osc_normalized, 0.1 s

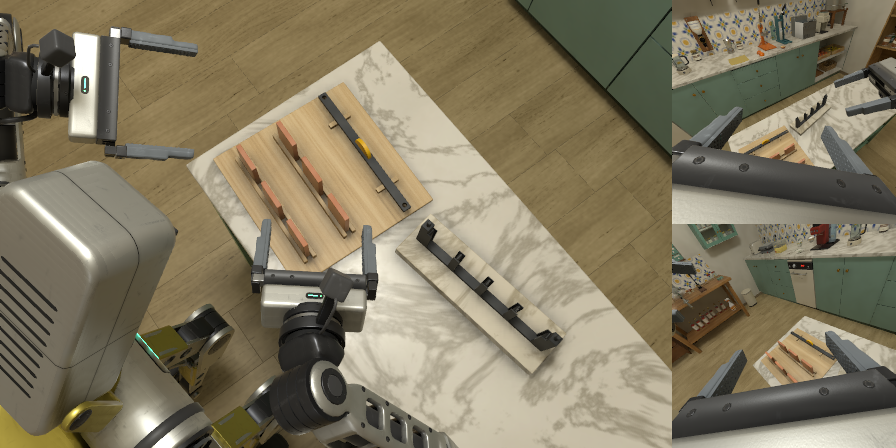R 357 -80 429, 64 65 -41, 69 -72 -7, 110. L 345 125 504, 72 -57 -40, -69 -66 -29, 110. Base. Camera 232 -249 1117, 21 23 -95, 72 -70 -1

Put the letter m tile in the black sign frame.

[0.000, 0.000, 0.000, 0.000, 0.000, 0.000, -1.00, 0.000, 0.000, 0.000, 0.000, 0.000, 0.000, -1.00, 0.000, 0.000, 0.077]
